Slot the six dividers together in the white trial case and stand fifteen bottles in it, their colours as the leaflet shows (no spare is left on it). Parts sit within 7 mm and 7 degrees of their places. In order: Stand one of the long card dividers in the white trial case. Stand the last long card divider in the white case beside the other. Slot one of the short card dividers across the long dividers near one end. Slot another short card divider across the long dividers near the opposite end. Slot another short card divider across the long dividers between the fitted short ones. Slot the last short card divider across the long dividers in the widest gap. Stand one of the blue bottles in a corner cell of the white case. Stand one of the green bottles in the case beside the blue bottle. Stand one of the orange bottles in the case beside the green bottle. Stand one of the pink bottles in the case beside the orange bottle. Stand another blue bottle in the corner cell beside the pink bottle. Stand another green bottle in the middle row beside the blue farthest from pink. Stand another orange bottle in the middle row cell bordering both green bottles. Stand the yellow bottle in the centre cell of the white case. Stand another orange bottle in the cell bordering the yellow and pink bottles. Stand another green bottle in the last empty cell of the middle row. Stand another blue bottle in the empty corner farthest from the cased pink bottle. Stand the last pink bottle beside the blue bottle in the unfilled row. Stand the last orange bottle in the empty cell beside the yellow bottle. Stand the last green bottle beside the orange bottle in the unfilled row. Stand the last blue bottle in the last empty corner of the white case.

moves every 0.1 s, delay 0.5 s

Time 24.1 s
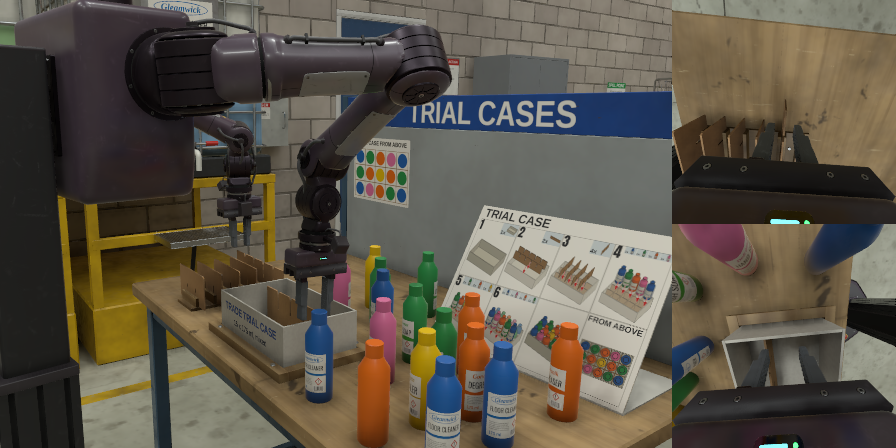C510 R489592518496600497418495444042e526480469 L435588644500600500582500557026e379482609

hold
hold
L499498499500500500474
hold
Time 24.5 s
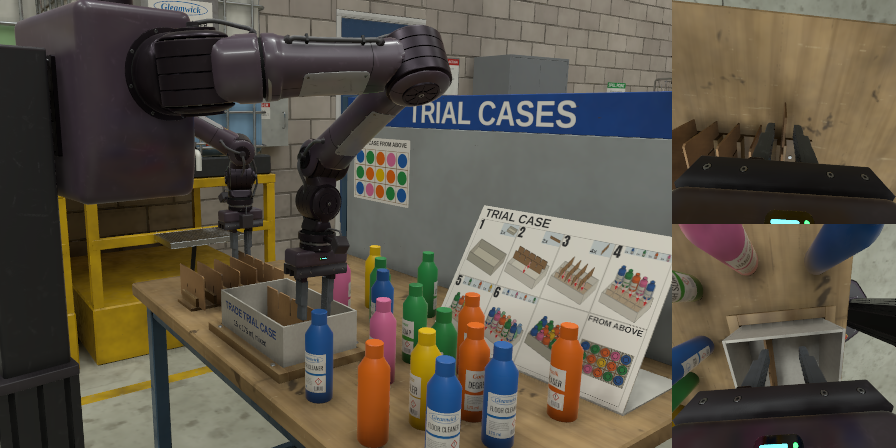C510 R489592518496600497418495444042e526480469 L436596643500600500582500557026e382486609

hold
hold
hold
hold
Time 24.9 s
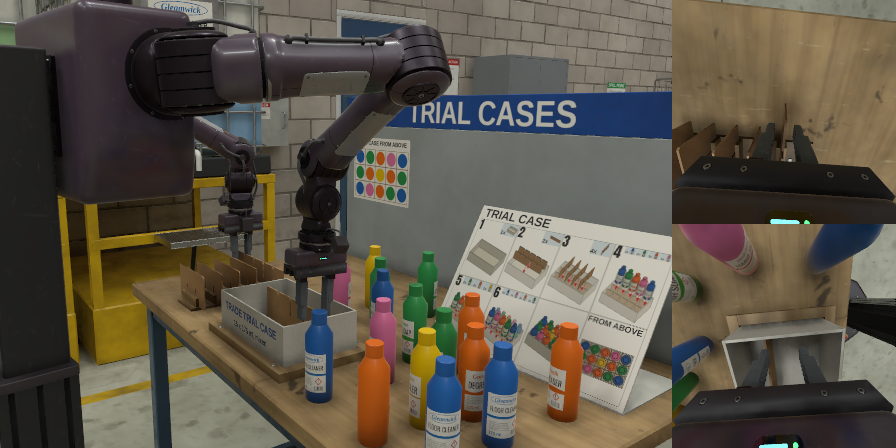C510 R489592518496600497418495444042e526480469 L436597643500600500582500557026e382487609

hold
hold
L500485499
L500469498
